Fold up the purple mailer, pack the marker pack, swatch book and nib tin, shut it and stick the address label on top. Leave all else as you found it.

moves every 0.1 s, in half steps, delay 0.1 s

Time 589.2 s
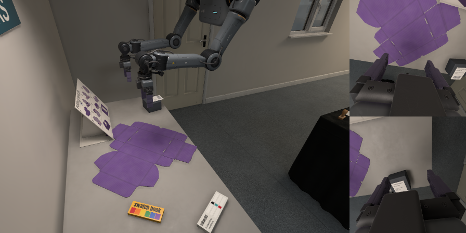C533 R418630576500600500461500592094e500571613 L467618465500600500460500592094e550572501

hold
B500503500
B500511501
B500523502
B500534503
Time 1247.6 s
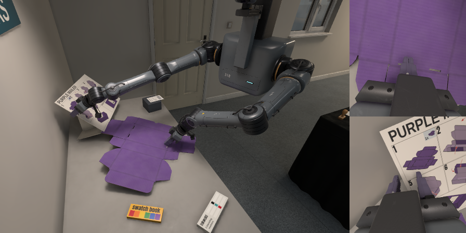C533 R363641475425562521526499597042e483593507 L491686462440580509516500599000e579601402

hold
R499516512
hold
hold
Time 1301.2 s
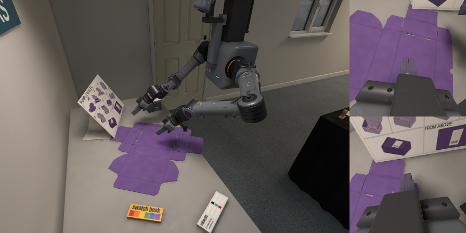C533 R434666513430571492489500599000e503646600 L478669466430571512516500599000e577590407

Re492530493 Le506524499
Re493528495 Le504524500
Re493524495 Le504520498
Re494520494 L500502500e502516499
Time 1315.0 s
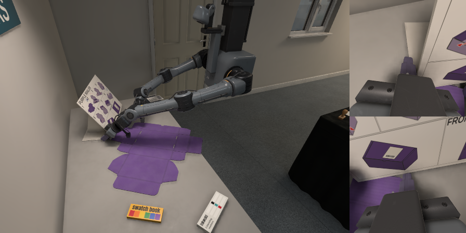C533 R410687509430571495491498600000e485628586 L394686472429570509514501599000e515615464

hold
hold
hold
hold
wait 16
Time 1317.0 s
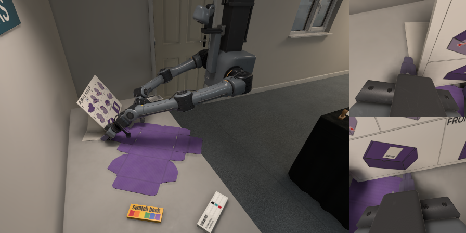C533 R410687508430571495491498600000e485628586 L394686472429570509514501599000e515615464

hold
hold
hold
hold
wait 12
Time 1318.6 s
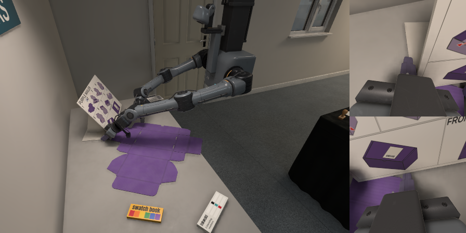C533 R410687508430571495491498600000e485628586 L394686472429570509514501599000e515615464

hold
R495502482
R494502480
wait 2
R494504480
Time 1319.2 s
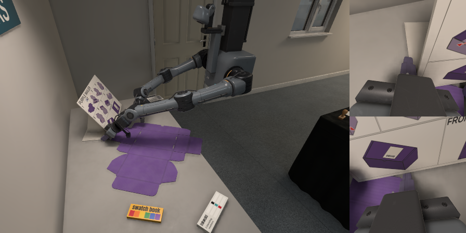C533 R410686508430571496491497600000e485628585 L394686472429570509513501599000e515615464

R493504479
hold
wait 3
R493504479
R492504477
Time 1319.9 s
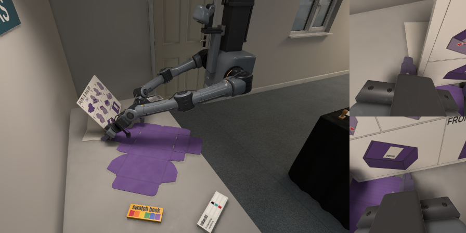C533 R410686508430572496491497600000e485628585 L394686472429570509513501599000e515615464

hold
hold
R494504476
R493504474
hold
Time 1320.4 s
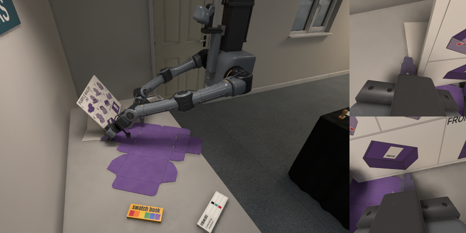C533 R410686508430572496491497600000e485627584 L394686472429570509513501599000e515615464

hold
hold
hold
hold
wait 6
